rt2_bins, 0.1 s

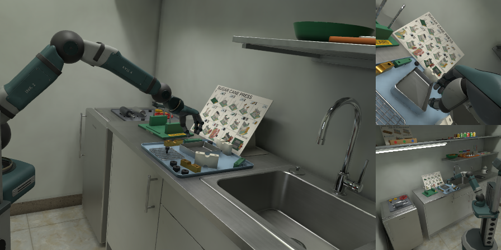R 486 -570 1024, 12 -28 -95, 62 -72 29, 23, tips 15 28 124, 21 66 125, 4 66 125. Base. Camera -751 -613 1371, 97 5 -25, 8 -99 12

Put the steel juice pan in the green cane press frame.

0 128 128 128 128 128 128 192 128 128 128 128 128 128 128 128 128 123 128 132
